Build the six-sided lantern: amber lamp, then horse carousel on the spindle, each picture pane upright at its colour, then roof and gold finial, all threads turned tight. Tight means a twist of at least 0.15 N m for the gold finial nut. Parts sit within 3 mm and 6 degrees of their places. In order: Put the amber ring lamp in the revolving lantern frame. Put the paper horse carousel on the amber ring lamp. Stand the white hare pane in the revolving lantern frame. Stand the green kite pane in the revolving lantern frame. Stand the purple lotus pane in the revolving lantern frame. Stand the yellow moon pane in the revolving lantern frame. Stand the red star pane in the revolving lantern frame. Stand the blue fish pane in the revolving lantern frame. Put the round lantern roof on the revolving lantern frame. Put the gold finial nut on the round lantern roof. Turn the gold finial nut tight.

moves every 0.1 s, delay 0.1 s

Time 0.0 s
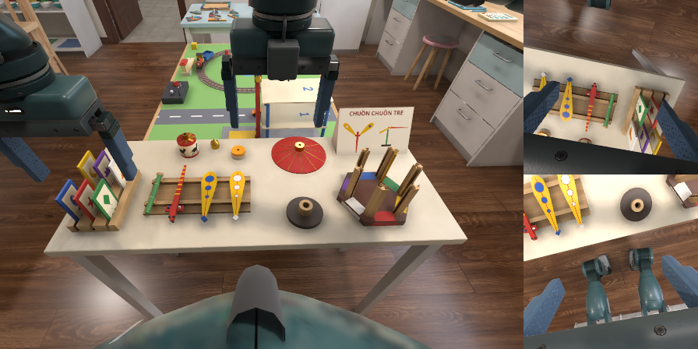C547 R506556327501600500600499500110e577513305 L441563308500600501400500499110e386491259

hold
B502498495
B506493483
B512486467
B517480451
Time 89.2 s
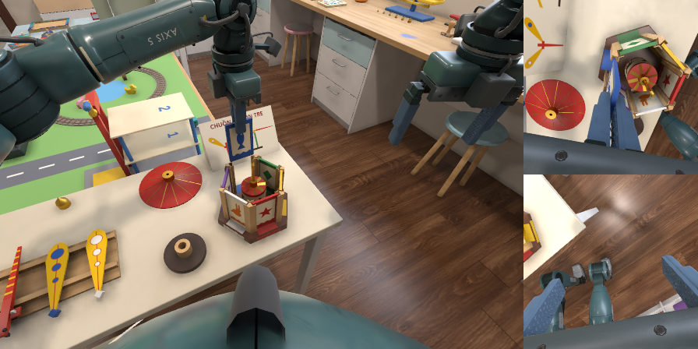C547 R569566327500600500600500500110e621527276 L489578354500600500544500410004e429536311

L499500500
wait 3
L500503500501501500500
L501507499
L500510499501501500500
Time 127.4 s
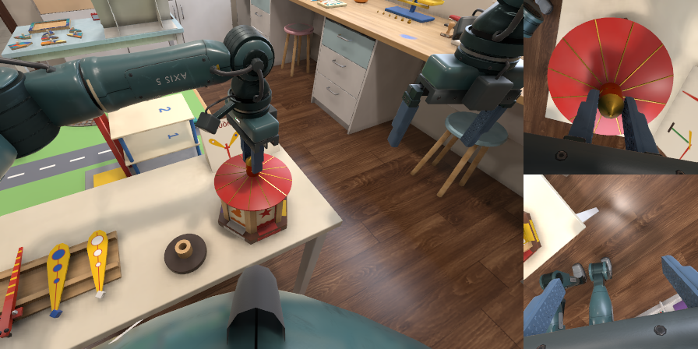C547 R569567327500600500600500500110e621527276 L496590341500600500450500587027e427540311

L500502499500500500508
hold
hold
L500500500500497500500
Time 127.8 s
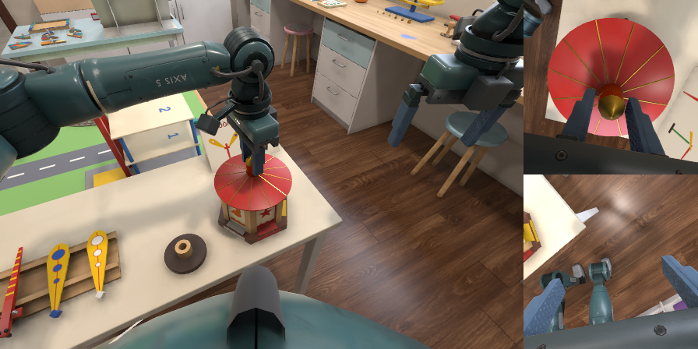C547 R569567327500600500600500500110e621527276 L496591341500600500450500587035e427541311

L500500501500479500500
L500499501500459500500
L500499500499449500500
L500499500499447500500
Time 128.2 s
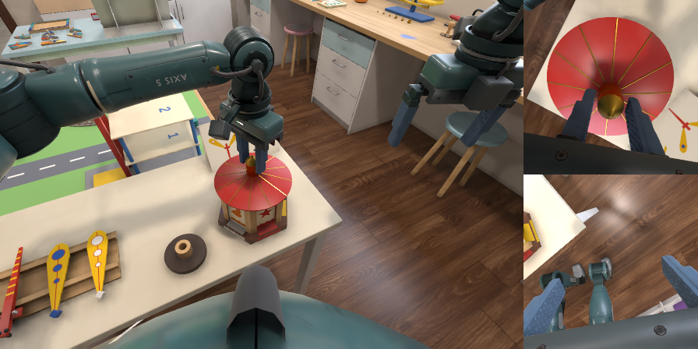C547 R569567327500600500600500500110e621527276 L496590341501600500416500554035e427541311

L500499500500446500500
L500499500500447500500
L499499500500447500500
L499500500499446501500
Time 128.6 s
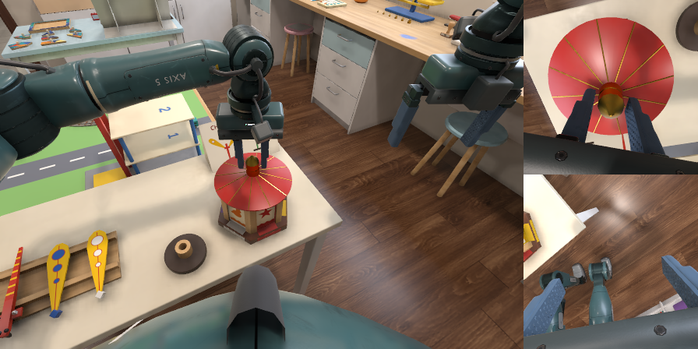C547 R569567327500600500600500500110e621527276 L496590341501600500402501480035e427541311

L500500500499446501500
L500500500500447500500
L500500500500448500500
L500500500500447500500
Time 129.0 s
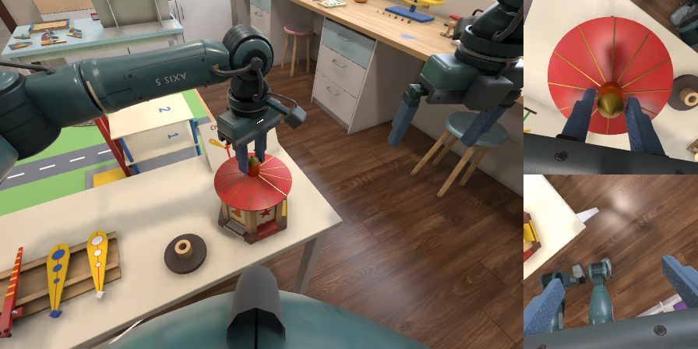C547 R569567327500600500600500500110e621527276 L496590341501600500436500423035e427541311

L500500500500446500500
L500500499500447501500
L500500499500447501500
L500500500500450500500
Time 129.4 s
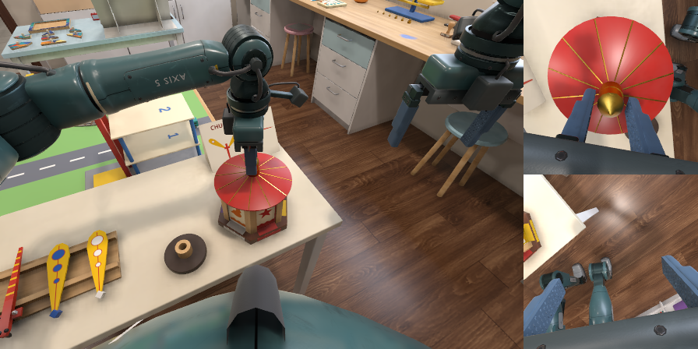C547 R569567327500600500600500500110e621527276 L496590341500600500518500402035e427542311

L500500500500468500500
L500500500500488500500
hold
hold
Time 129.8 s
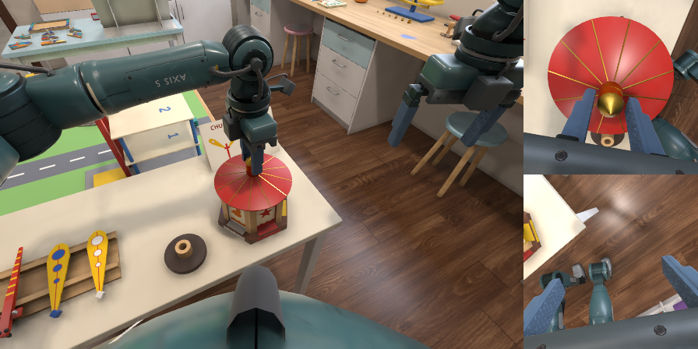C547 R569567327500600500600500500110e621527276 L496590341501600500545500411035e427542311

L500500500500500500484
hold
hold
L500500500
L500500500500504500500
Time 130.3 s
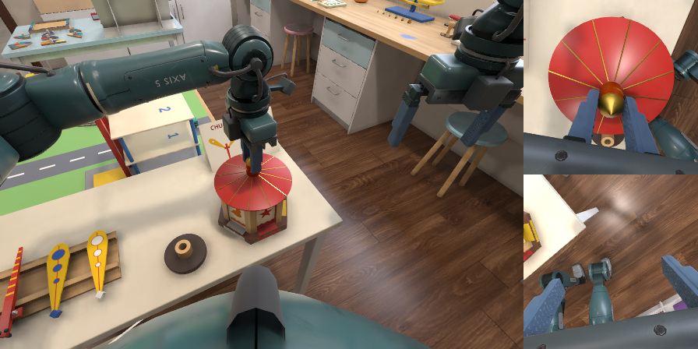C547 R569567327500600500600500500110e622527276 L496590341501600500545500411027e427542311

L500501500500521500500
L500503500500539500500
L500504500500548500500
L500505500500550500500
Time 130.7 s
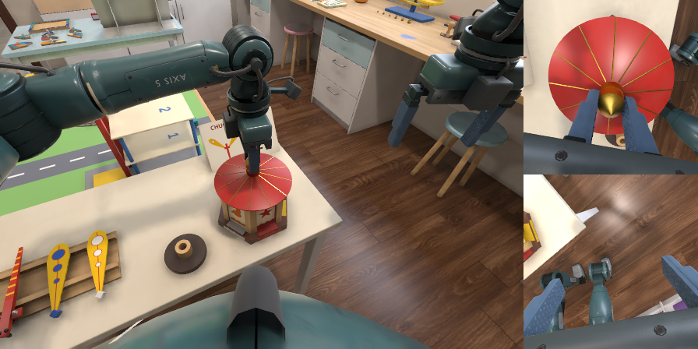C547 R569567327500600500600500500110e621527276 L496590341500600500518500402027e427542311

L500506500500551500500
L500506500500550500500
L500506500499551500500
L500505499499551500500
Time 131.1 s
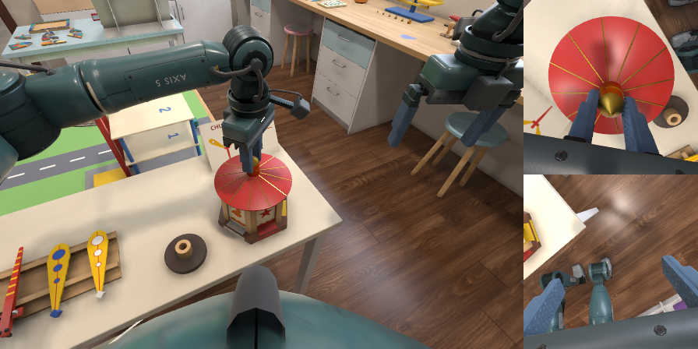C547 R569567328500600500600500500110e622527276 L496590341501600501441501419027e427541311

L500505499500551500500
L500505499500551500500
L500504500500551500500
L500504500500548500500
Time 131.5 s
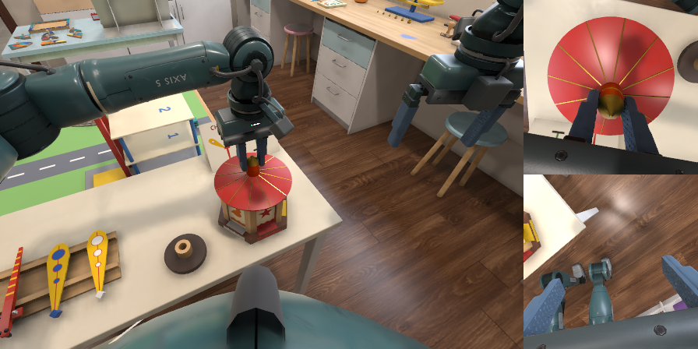C547 R569567327500600500600500500110e621527276 L496591341501600501405501470027e427541311

L500503499500531500500
hold
L500502500499503500500
hold
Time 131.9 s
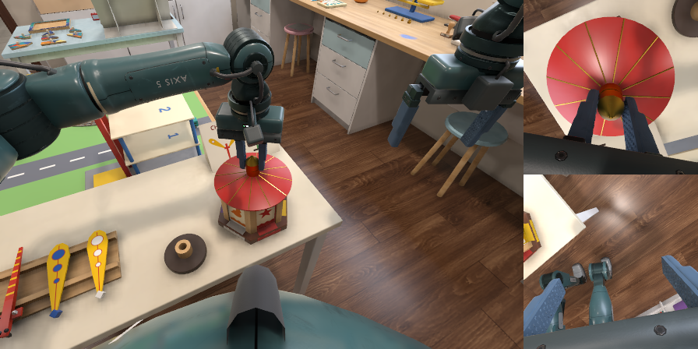C547 R569567327500600500600500500110e621527276 L496591341500600501401500514027e427541311

L500502500
L500502500500500500518
hold
hold
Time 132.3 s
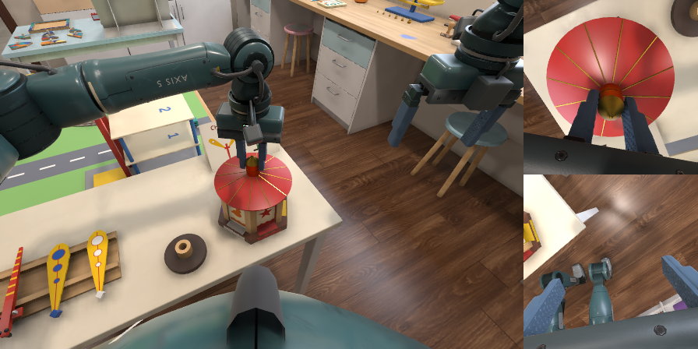C547 R569567327500600500600500500110e621527276 L496591341500600500401500515035e427541311

hold
L500499500
L500492500
L499482500
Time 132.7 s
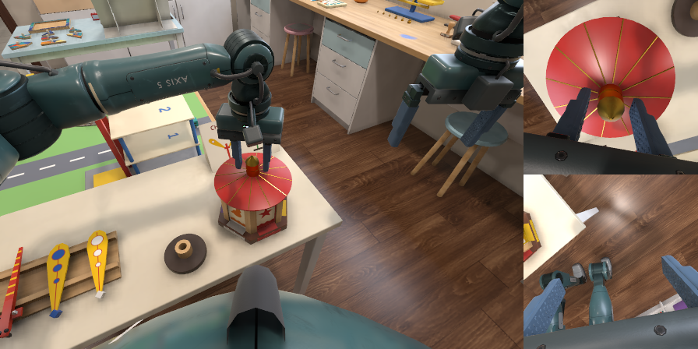C547 R569567327500600500600500500110e621527276 L496592341500600500401500515045e427541311

L495469499
L487462497500499500500
L469465491500497500500
L453474487500496500500
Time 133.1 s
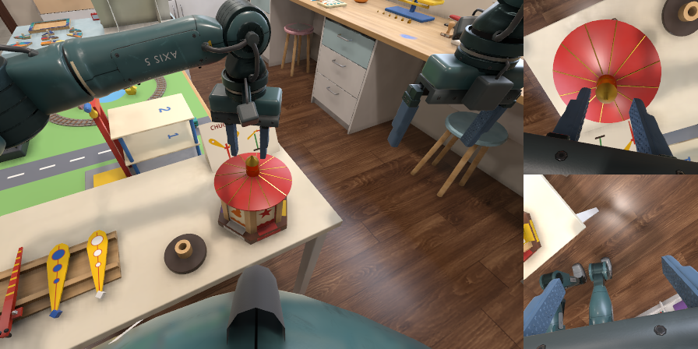C547 R569567327500600500600500500110e621527276 L494580340500600500401500515045e425536310

L446486485500496500500
L449494486499497500500
L462499489499498501500
L476500493499498501500
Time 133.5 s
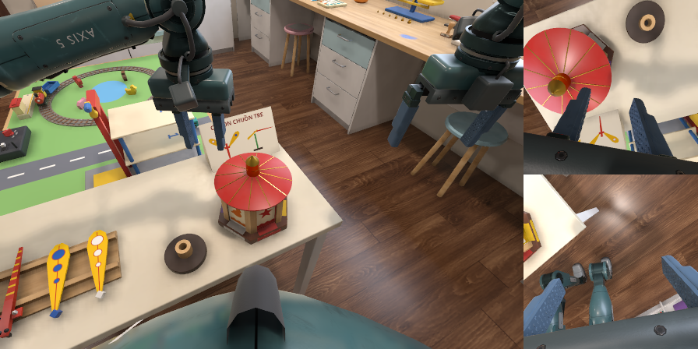C547 R569567327500600500600500500110e622527276 L473573335501600500400501510045e406534303

L489500497
hold
hold
hold
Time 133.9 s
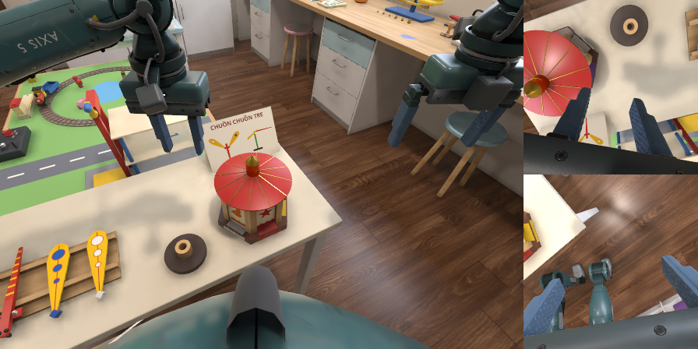C547 R569567327500600500600500500110e622527276 L467573333500600500400500508045e401534300

hold
hold
hold
hold
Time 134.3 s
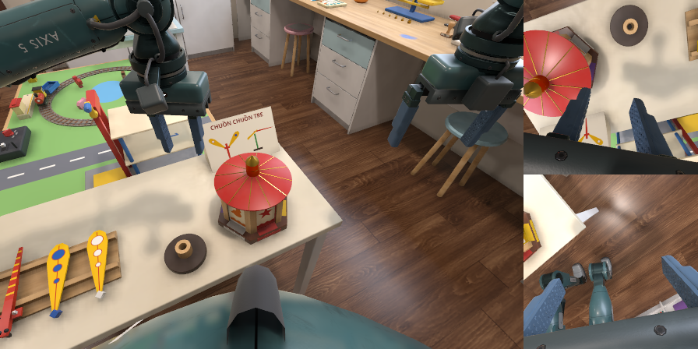C547 R569567327500600500600500500110e621527276 L467573333500600500400500508045e401534300

hold
hold
hold
hold
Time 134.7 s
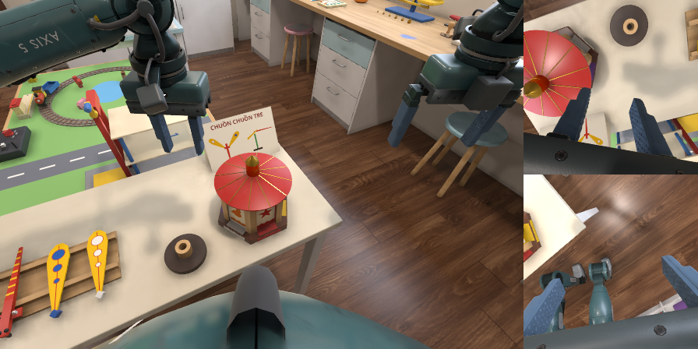C547 R569567327500600500600500500110e621527276 L467573333500600500400500508045e401534300

done
